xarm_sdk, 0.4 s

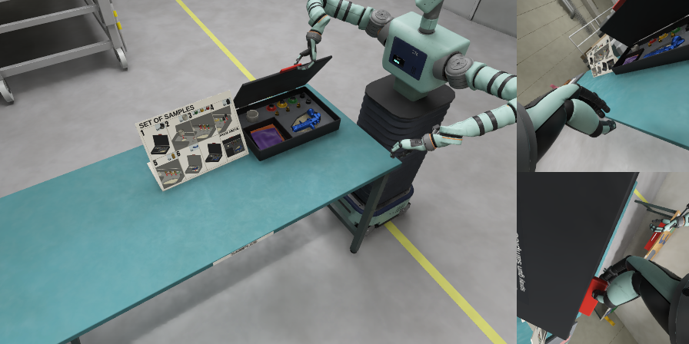R 554 -180 343, 89 -12 -45, -14 86 -50, 5, tips 13 31 103, 17 49 105, 3 49 105. L 428 332 182, 14 -26 -96, -81 52 -26, 16, tips 13 -25 104, 18 -54 105, 3 -54 105. Base. Camera 1387 891 1180, -34 -57 -75, -86 51 0
right.set_servo_cartesian([554.3, -179.5, 342.9, -132.1, 48.0, -131.5])
right.set_gripper_position(54)
right.move_thumb(12.6, 31.1, 103.0)
right.move_index(17.1, 48.5, 104.8)
right.move_middle(3.2, 49.1, 104.8)
left.set_servo_cartesian([427.8, 332.2, 182.4, -165.0, -8.0, -125.0])
left.set_gripper_position(165)
left.move_thumb(12.7, -25.3, 104.4)
left.move_index(17.7, -53.6, 105.0)
left.move_middle(3.3, -53.6, 105.3)
base.move(0.0, 0.0, 0.0)

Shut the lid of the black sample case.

right.set_servo_cartesian([558.4, -156.4, 325.0, -128.6, 44.1, -128.6])
right.set_gripper_position(2)
right.move_thumb(14.2, 42.2, 99.0)
right.move_index(17.3, 39.4, 100.9)
right.move_middle(3.5, 44.3, 102.8)
left.set_servo_cartesian([428.4, 332.0, 182.2, -165.1, -7.9, -125.0])
left.set_gripper_position(164)
left.move_thumb(12.7, -25.4, 104.5)
left.move_middle(3.2, -53.6, 105.3)
